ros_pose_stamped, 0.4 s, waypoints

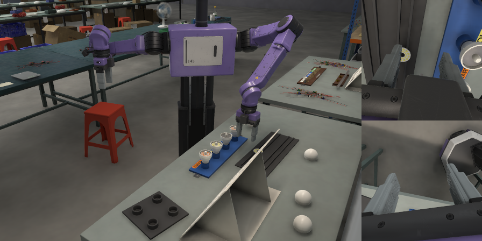R 310 -470 327, 0 0 -100, -97 24 0, 75. L 467 154 108, 1 0 -100, -68 -73 -1, 62. Base. Camera 1653 -230 770, -90 7 -43, 8 100 -1
right_pose: {position: {x: 0.3096, y: -0.4699, z: 0.3275}, orientation: {x: -0.616, y: 0.788, z: -0.002, w: 0.001}}
right_gripper: {position: 0.0747}
left_pose: {position: {x: 0.4665, y: 0.1544, z: 0.1084}, orientation: {x: -0.931, y: 0.366, z: -0.003, w: 0.002}}
left_gripper: {position: 0.0620}
base: {forward: 0.0000, left: 0.0000, turn_left: 0.000}

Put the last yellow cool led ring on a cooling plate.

right_pose: {position: {x: 0.3098, y: -0.4699, z: 0.3274}, orientation: {x: -0.616, y: 0.788, z: -0.002, w: 0.001}}
left_pose: {position: {x: 0.4529, y: 0.2230, z: 0.0721}, orientation: {x: -0.931, y: 0.366, z: -0.001, w: 0.003}}
base: {forward: -0.0001, left: 0.0000, turn_left: 0.000}
